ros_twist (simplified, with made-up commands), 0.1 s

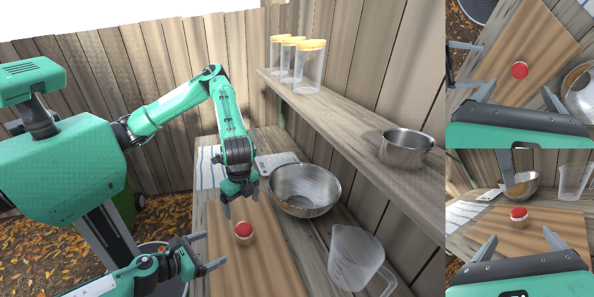R 569 157 94, 24 90 -37, 97 -26 0, 99. L 601 279 183, 0 0 -100, 27 96 0, 99. Camera 887 -74 688, -58 61 -53, 77 63 -11

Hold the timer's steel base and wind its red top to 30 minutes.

finished: true
